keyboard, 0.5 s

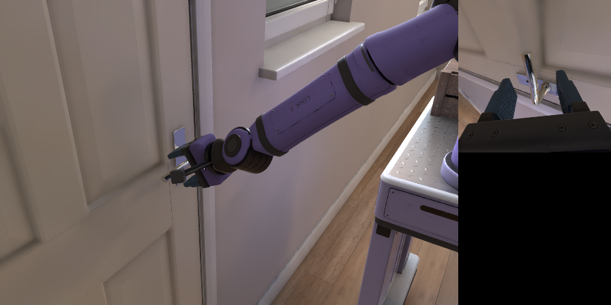R -96 463 781, -69 49 53, -45 -87 22, 60. Camera 1506, 0 48 88, 100 0 0

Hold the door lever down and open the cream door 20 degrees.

> a31 f24 w22 k1 x24
